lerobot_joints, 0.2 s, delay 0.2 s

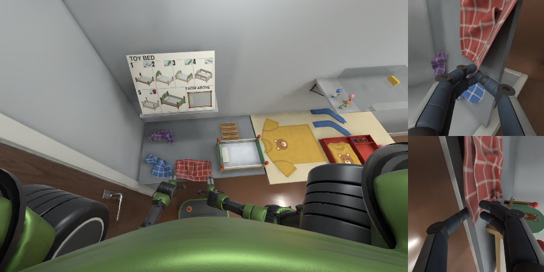R joints -61 -15 66 -17 -42 73, 310 -52 17, 82 4 -57, 57 -4 82, 12, tips 0 -15 145, 12 14 146, -12 14 147. L joints -18 -29 92 -2 -59 19, 322 178 77, 71 0 -71, -71 0 -71, 0, tips 0 3 146, 12 -7 148, -12 -2 146. Torso joints 836. Base. Camera 95 -3 1063, 47 -3 -88, -6 -100 0
{"right_j1.pos": -61.2, "right_j2.pos": -15.3, "right_j3.pos": 66.5, "right_j4.pos": -17.4, "right_j5.pos": -42.4, "right_j6.pos": 73.2, "right_grip.pos": 10, "right_thumb_x.pos": 0.0, "right_thumb_y.pos": -15.4, "right_thumb_z.pos": 145.3, "right_index_x.pos": 11.5, "right_index_y.pos": 14.3, "right_index_z.pos": 146.5, "right_middle_x.pos": -11.5, "right_middle_y.pos": 14.0, "right_middle_z.pos": 146.7, "left_j1.pos": -17.8, "left_j2.pos": -28.9, "left_j3.pos": 92.3, "left_j4.pos": -1.8, "left_j5.pos": -58.7, "left_j6.pos": 19.0, "left_grip.pos": 0, "left_thumb_x.pos": 0.0, "left_thumb_y.pos": 2.7, "left_thumb_z.pos": 145.8, "left_index_x.pos": 11.5, "left_index_y.pos": -7.2, "left_index_z.pos": 148.0, "left_middle_x.pos": -11.5, "left_middle_y.pos": -2.2, "left_middle_z.pos": 145.9, "t1.pos": 836.4, "forward.pos": 0.0, "left.pos": 0.0, "turn_left.pos": 0.0}

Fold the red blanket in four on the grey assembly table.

{"right_j1.pos": -62.4, "right_j2.pos": -14.9, "right_j3.pos": 65.1, "right_j4.pos": -17.9, "right_j5.pos": -41.7, "right_j6.pos": 75.0, "right_grip.pos": 0, "right_thumb_x.pos": 0.0, "right_thumb_y.pos": -8.1, "right_thumb_z.pos": 145.3, "right_index_x.pos": 11.5, "right_index_y.pos": 6.6, "right_index_z.pos": 146.5, "right_middle_x.pos": -11.5, "right_middle_y.pos": 6.2, "right_middle_z.pos": 146.8, "left_j1.pos": -17.8, "left_j2.pos": -28.9, "left_j3.pos": 92.4, "left_j4.pos": -1.8, "left_j5.pos": -58.7, "left_j6.pos": 19.0, "left_grip.pos": 0, "left_thumb_x.pos": 0.0, "left_thumb_y.pos": -14.6, "left_thumb_z.pos": 136.0, "left_index_x.pos": 11.5, "left_index_y.pos": 9.5, "left_index_z.pos": 140.2, "left_middle_x.pos": -11.5, "left_middle_y.pos": 9.2, "left_middle_z.pos": 140.2, "t1.pos": 836.4, "forward.pos": 0.0, "left.pos": -0.1, "turn_left.pos": 0.0}
